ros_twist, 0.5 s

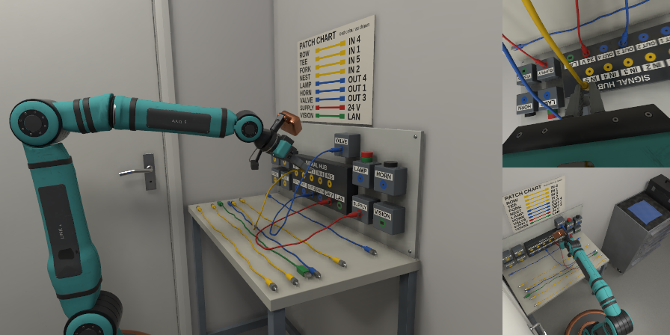R 696 -175 210, 78 -15 -61, 18 98 -2, 12. Camera 63 -1054 406, 45 88 -18, 89 -46 -3

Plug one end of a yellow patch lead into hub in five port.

twist: {linear: {x: 0.025, y: -0.001, z: -0.023}, angular: {x: 0.00, y: 0.00, z: 0.08}}
gripper: {position: 0.000}
